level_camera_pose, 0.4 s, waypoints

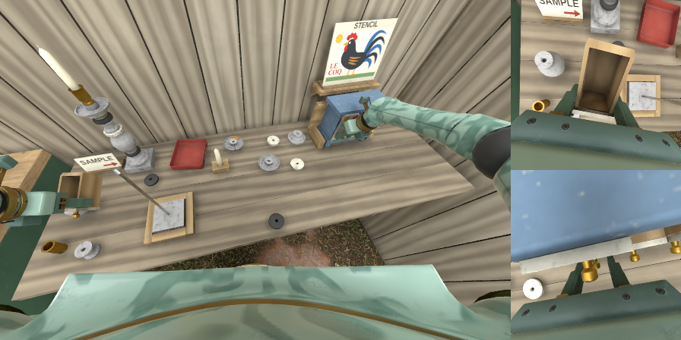R 375 516 529, -9 91 41, 97 0 22, 40. L -489 430 187, -2 91 42, 100 1 3, 57. Base. Camera 1454, 0 82 57, 100 0 0
R594629382491591541597500522040 L378607297498591542600501503057 B500500500

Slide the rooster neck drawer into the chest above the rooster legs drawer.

R596624370491591541597500522074 L386597304498591542600501503050
